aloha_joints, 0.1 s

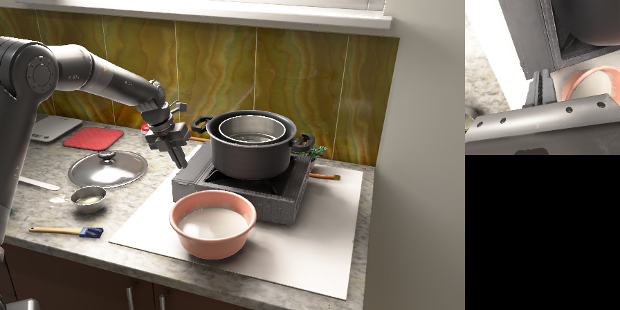R joints -44 26 2 93 -21 48 5, 546 413 986, 35 -1 -94, 74 -61 28, 4. Camera 285 -625 1568, 33 82 -46, 93 -37 1
[-0.762, 0.459, 0.027, 1.630, -0.367, 0.834, 0.094, 0.04]

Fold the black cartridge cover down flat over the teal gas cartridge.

[-0.716, 0.399, 0.076, 1.621, -0.262, 0.935, 0.023, 0.40]
